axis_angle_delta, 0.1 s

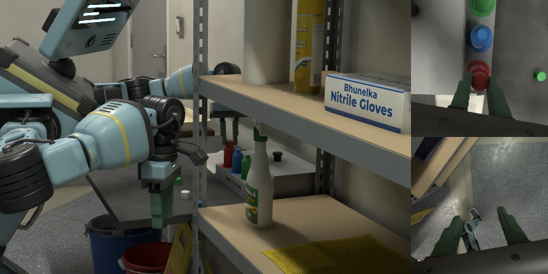R 342 -428 135, 1 -1 -100, -42 -91 0, 55. L 632 246 123, 0 -23 -97, -100 0 0, 24. Base. Camera 197 -1641 576, 18 96 -22, 98 -19 1

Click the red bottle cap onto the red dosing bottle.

right position: 0.0 0.0 0.0
left position: 0.0 0.0 -0.2; gripper: 0.0
